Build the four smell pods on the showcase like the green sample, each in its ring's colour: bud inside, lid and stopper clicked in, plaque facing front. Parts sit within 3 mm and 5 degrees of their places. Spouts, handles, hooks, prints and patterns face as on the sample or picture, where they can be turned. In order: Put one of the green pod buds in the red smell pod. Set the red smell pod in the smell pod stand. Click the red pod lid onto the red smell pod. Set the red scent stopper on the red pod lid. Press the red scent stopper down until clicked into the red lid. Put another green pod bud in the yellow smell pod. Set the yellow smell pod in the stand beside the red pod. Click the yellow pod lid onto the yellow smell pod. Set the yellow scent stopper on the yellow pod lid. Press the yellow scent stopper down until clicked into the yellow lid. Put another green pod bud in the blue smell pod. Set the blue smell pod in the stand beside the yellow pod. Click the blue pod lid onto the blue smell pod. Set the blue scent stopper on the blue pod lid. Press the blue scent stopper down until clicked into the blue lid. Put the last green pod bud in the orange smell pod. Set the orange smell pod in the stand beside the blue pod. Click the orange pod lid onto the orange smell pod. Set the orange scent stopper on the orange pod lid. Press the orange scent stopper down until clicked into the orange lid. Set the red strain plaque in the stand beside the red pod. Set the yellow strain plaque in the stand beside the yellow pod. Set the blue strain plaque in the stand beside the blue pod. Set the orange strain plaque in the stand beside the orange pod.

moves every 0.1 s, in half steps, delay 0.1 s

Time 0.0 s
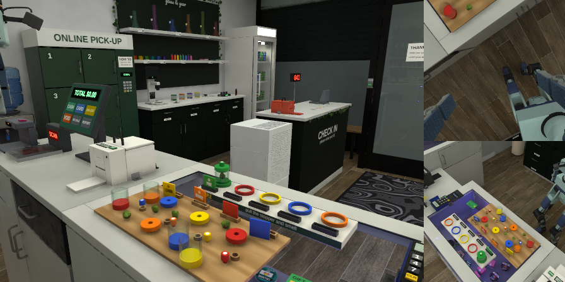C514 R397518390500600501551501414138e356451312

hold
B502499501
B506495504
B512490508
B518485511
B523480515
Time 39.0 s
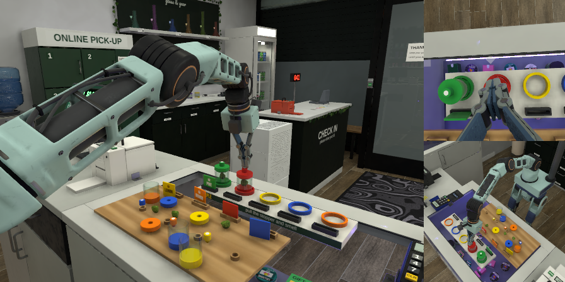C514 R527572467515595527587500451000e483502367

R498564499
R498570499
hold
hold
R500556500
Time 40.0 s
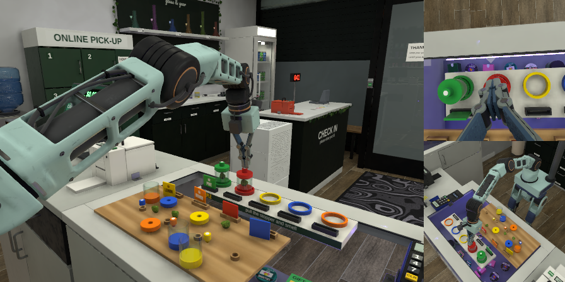C514 R527572467514595526587500451000e483502368

R498484499500500500500
hold
hold
hold
hold
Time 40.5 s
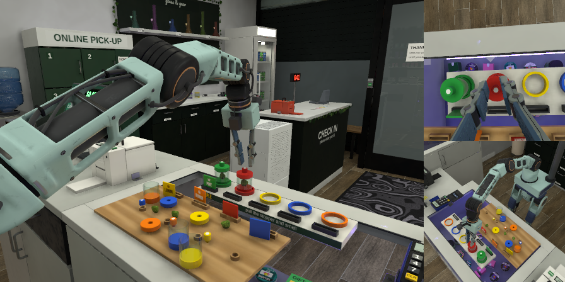C514 R527570467514596525587500451029e483502368

hold
R499508497
R497518493
R497522493
R498518496
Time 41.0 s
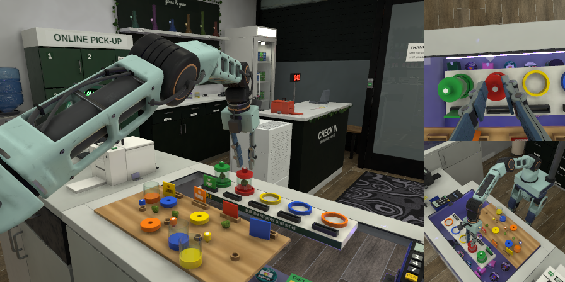C514 R527573466514596525587500451029e483501367

R498512499
hold
hold
R500500500500500500479
hold
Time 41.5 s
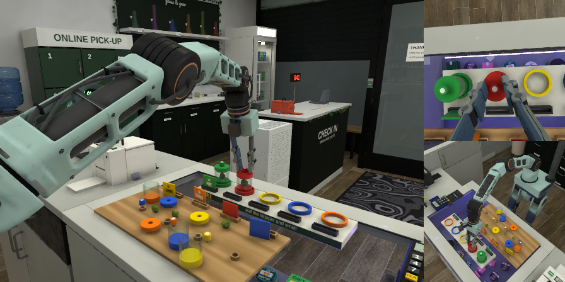C514 R527574466514596525587500451028e483500367

hold
hold
hold
hold
hold
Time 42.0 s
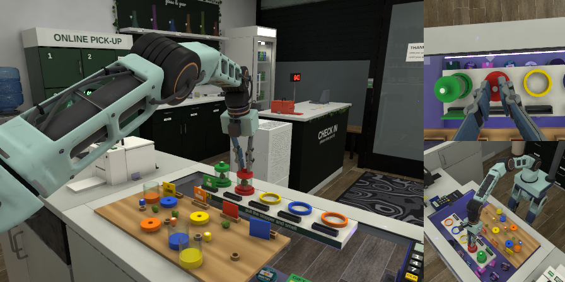C514 R527574466514596525587500451016e483500367

R500496500
R500492500
hold
hold
hold
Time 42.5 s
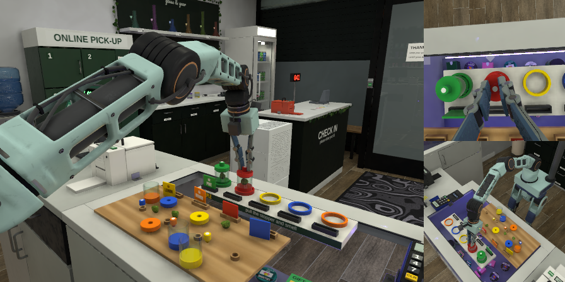C514 R527573466514596525587500451016e483500367

R502504501
R500508500500500500516
R500506500
hold
hold
R500500500
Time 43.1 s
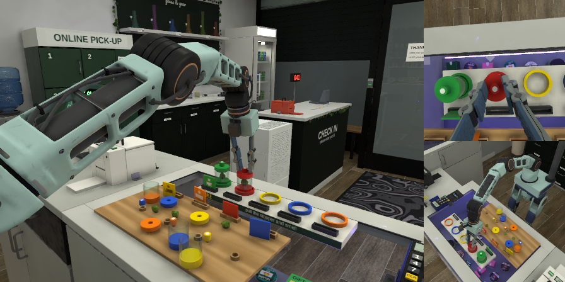C514 R527574466514596525587500451032e483501367

R500490500
R497478498
R479472488
R460476474496498502500
R437492457492494505500
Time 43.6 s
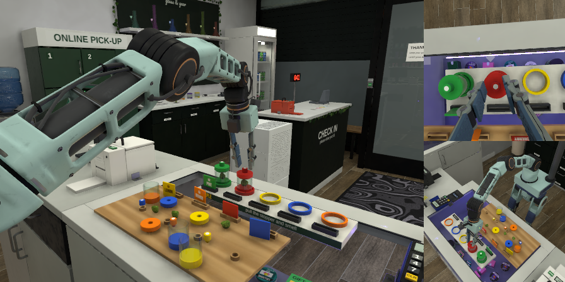C514 R525571465514596525587500451033e483497365

R422510448490492505503e490446462
R415522444487490506500
R414526441484490507500
R416528442484490507500
R415528444486490508500
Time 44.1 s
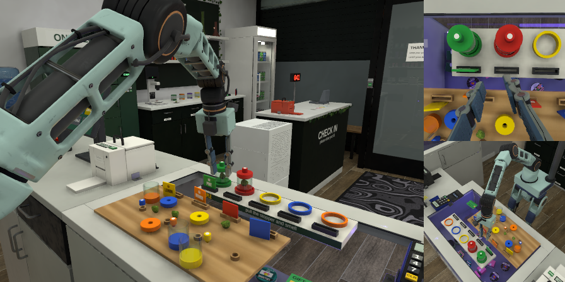C514 R503574450508598516591499458036e478481355

R413530443486490508500
R416530445484490507500
R422532448484490507500
R432530454487492506500
R452526467491494504500
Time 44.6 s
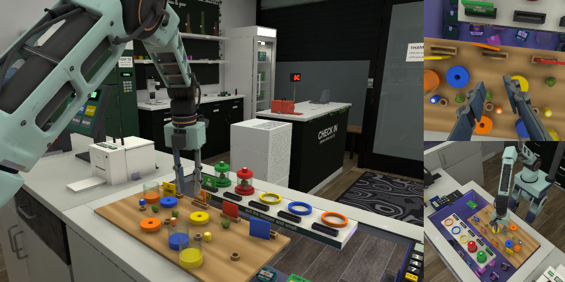C514 R483581437502600505594500466036e473476353

R472520481493496503500
R488510493
R497504498
hold
hold
R502510501
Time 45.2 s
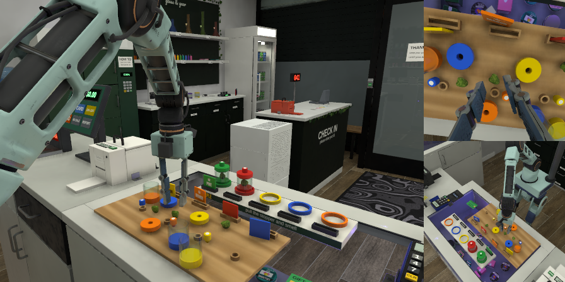C514 R475586432500600500595500469036e472476353

R502520501
R500530500e511512509
R500534500e513514510
R500528500
R500518500
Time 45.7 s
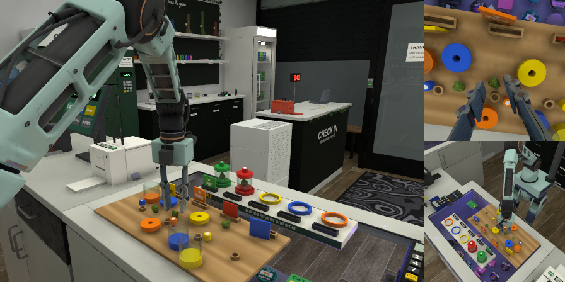C514 R476592432500600500595500469036e474479355

R500508500
hold
hold
R500500500500500500487
hold
hold
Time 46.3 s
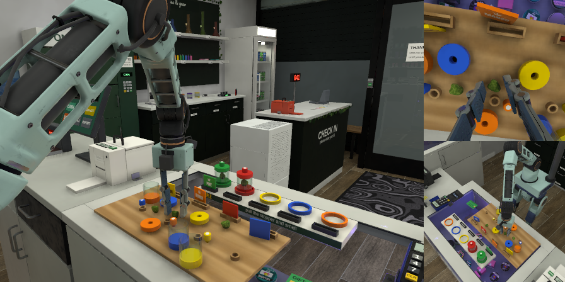C514 R475594432500600500595500469033e474479356

hold
hold
hold
R500486500
R501470498
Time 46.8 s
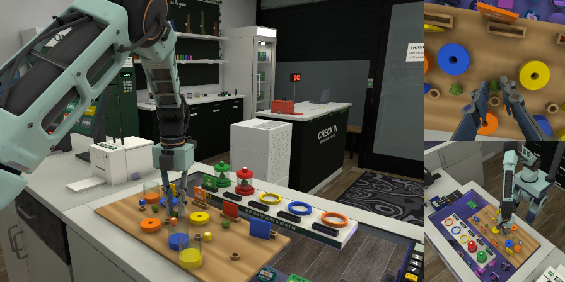C514 R475593432500600500595500469023e474479355

R504450486500494500500
R509440470500484500500
R516440442500478500500
R523454418498474499500
R528470403498472499500
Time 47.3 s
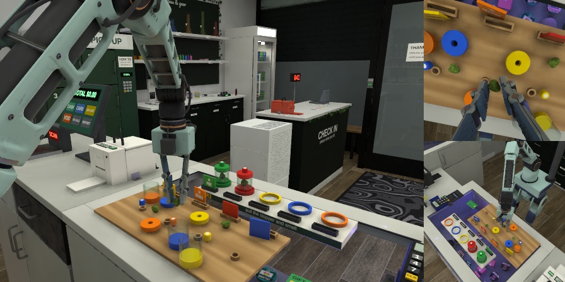C514 R479579420500600500599500483023e472468342

R529484401500472500500
R528494400499472502500
R529496398497472501500
R527498404497474501500e483476436
R523498418497478501500e481480446
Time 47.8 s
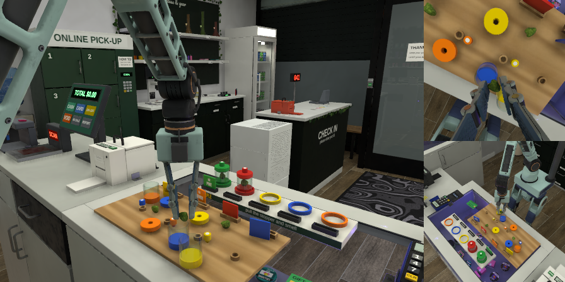C514 R486577396501600501600499507023e468460325

R518500439497484501500e482486464
R510502460497490501500e489492479
R503502483
R502500497500498500500
hold
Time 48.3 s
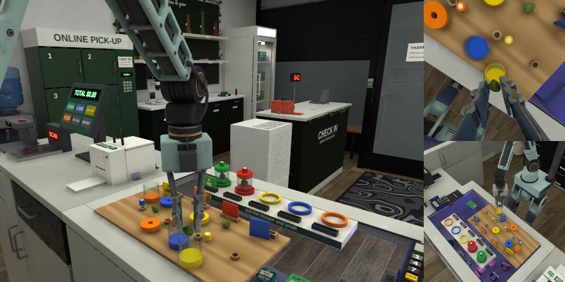C514 R489577384500600500598500518023e464456316

hold
R503508502
R505516503
R503520502
R500520500
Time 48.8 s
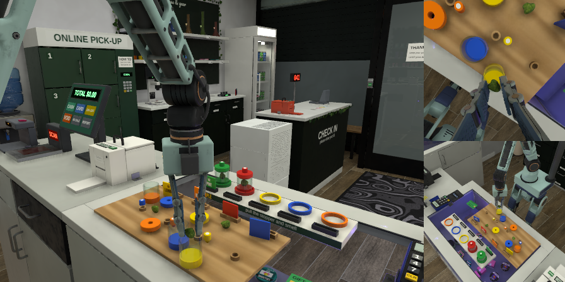C514 R490579384500600500598500518023e465457317

R500516500
R500510500
R500504500
R500502500500500500509
hold
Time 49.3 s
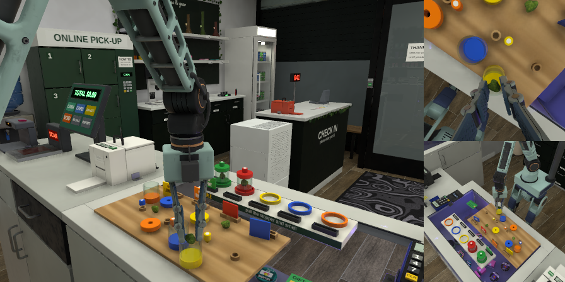C514 R490582384500600500598500518025e468458318

hold
hold
hold
R500494500506502501500
R498488499515502502535
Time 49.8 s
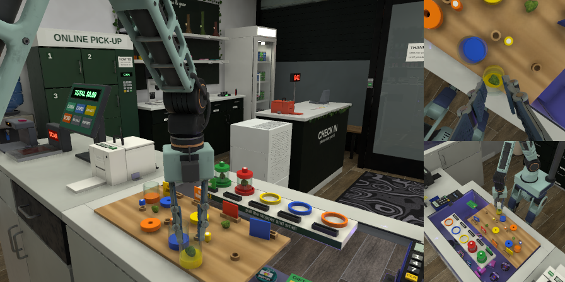C514 R490582384500600502598500518032e467458317

R498486499523504505500
R498486499529506506500
R501488498529506506500
R500490496526504504500
R501494498517502503500
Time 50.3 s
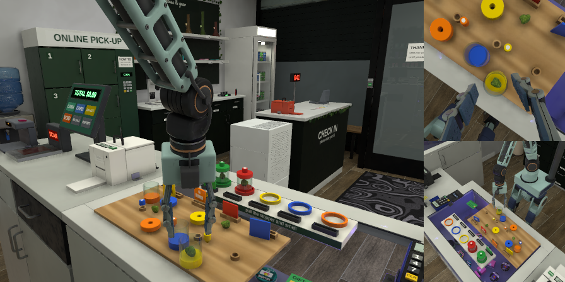C514 R490578384496596526599500513067e459454307

R500498500506502501500
hold
hold
R503512499
R502526501
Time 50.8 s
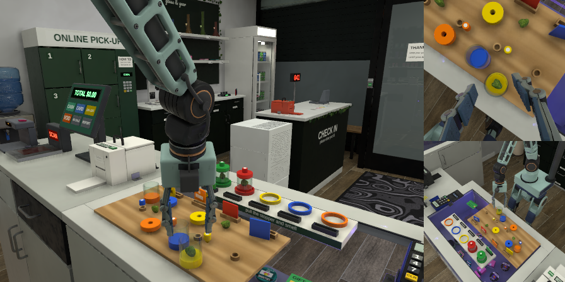C514 R490579384496596529599500512067e460454306

R499540502500498500500
R500544500
R498538499
R500524500
R500510500
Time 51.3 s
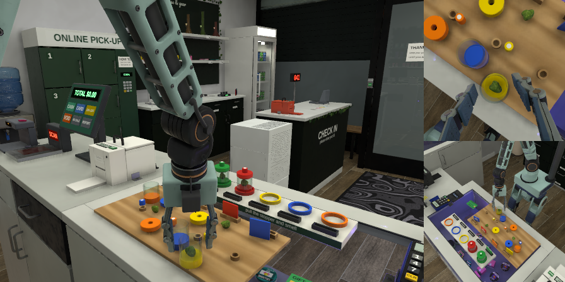C514 R490588384496596529599500513067e468457309

R500504500
hold
R500500500500500500476
hold
hold
hold
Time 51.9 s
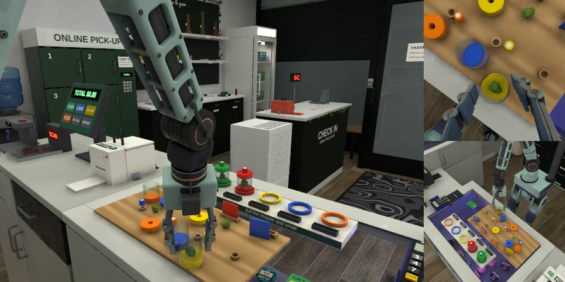C514 R490589384496596529599500513052e469457309

hold
hold
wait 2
R500486500
R503472502501502498500
R514460515501506498500
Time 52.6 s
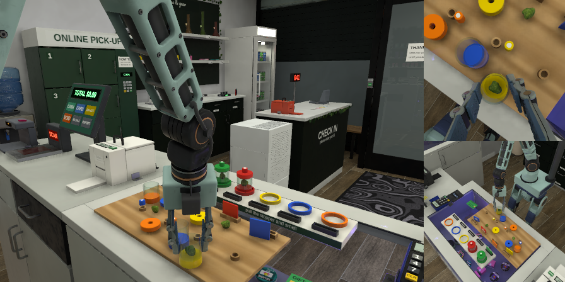C514 R490588384496596529599500513048e468457309

R527454533500512500500
R546460556499520502500
R559470573500524500500
R565482581500526500500
R566488580501528498500
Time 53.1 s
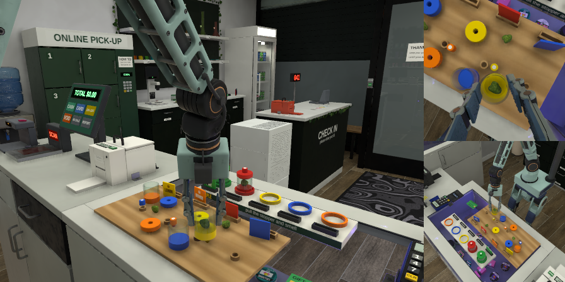C514 R501577397501596528600500497048e470458315

R568490581501528498500
R569490583504526498500
R569492583504526498500e539538556
R566492580501528498500
R568492581501528498500
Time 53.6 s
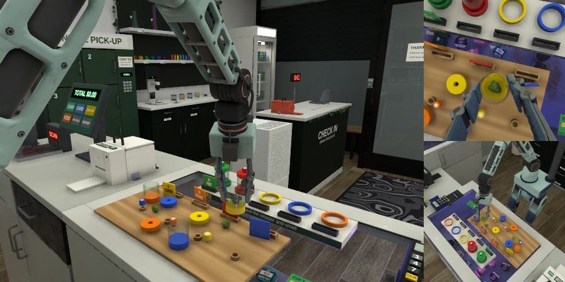C514 R518575417507596528597500475048e479466328

R569492583501526498500
R569494583501526498500
R568498581502528497500
R564506576502526497500
R554514565504522498500
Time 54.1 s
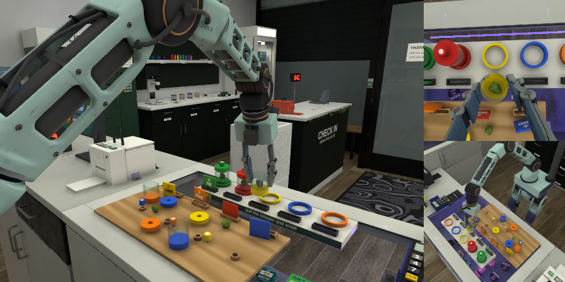C514 R538573441515596524586500449048e487486351

R539522544503516499500
R522522522501510498500
R508514507
R502504501501502498500
hold
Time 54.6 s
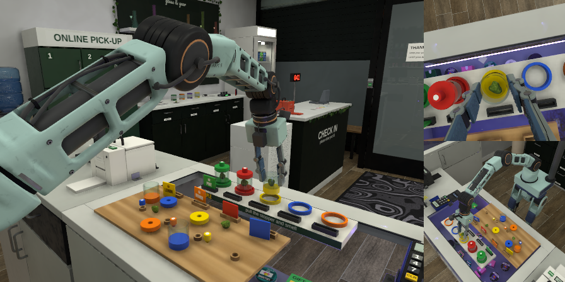C514 R545578449518596523580499440048e488495359

hold
R498510503
R497522505
R498528503
R499524502
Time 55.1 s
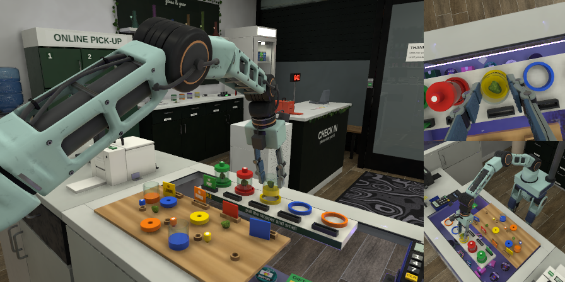C514 R544580450518596523580499439048e488496359

R498518499
R500516500
R500510500
hold
hold
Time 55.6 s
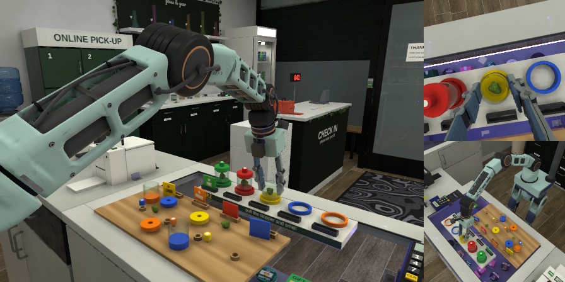C514 R544585450518596523580499439048e488497360

hold
hold
hold
R498502499
hold
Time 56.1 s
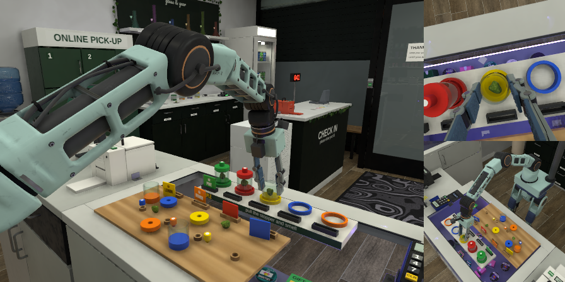C514 R544585450518596523580499439048e488497360

hold
R500504500500500500515
hold
hold
hold
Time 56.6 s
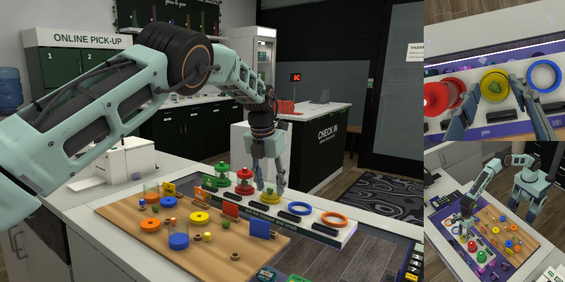C514 R544586450518596523580499439063e488497360

R500494500
R500482500
R500466500
R498454499
R491452495
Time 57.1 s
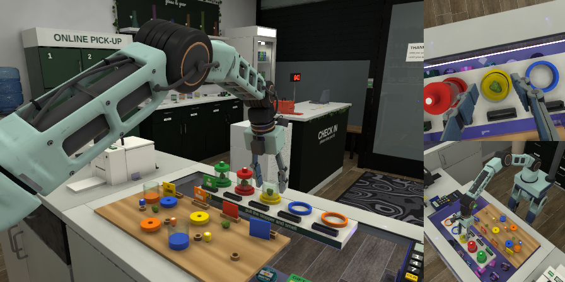C514 R544580450519595523580499439063e487494359

R462464482
R428480468500500500504e471430459
R408502459e465428458
R405516457e457434463
R403524456e453442469
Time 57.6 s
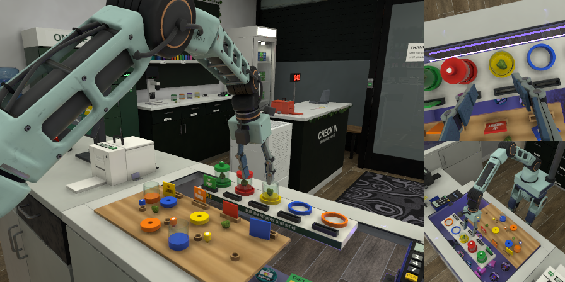C514 R528575442519595524579499439067e479478350

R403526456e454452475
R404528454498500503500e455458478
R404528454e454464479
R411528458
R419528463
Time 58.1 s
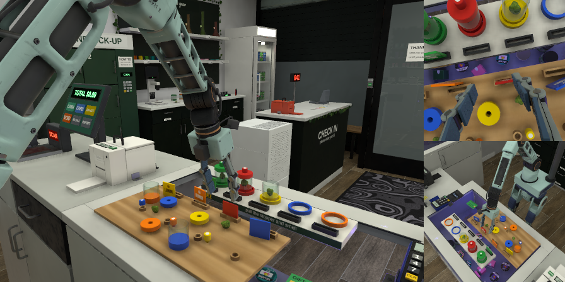C514 R503582431518595524579500439067e466467344

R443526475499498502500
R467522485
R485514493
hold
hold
